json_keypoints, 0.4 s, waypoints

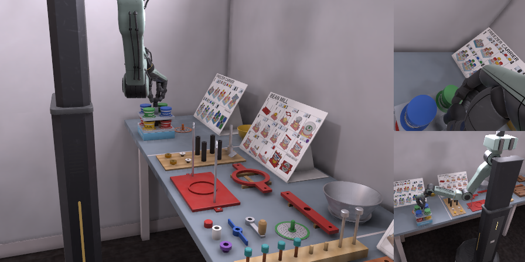R 285 596 196, 0 0 -100, 83 55 0, 29, tips 19 31 149, 31 79 150, 8 79 150, -13 51 67. Base. Camera -120 -1259 600, 31 91 -29, 95 -32 2
{"arm": {"points": [285.7, 595.8, 316.2, 264.7, 582.6, 196.3, 305.6, 609.8, 196.2], "thumb": [19.4, 30.8, 148.7], "index": [31.3, 78.7, 150.3], "middle": [8.2, 79.3, 149.8], "ring": [-13.4, 51.5, 67.3]}, "base": [0.0, 0.0, 0.000]}

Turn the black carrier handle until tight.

{"arm": {"points": [286.3, 595.9, 316.1, 269.0, 596.3, 196.2, 303.4, 595.4, 196.1], "thumb": [21.5, 45.8, 144.9], "index": [29.9, 70.9, 148.2], "middle": [7.8, 71.9, 147.9], "ring": [-13.4, 50.6, 67.9]}}
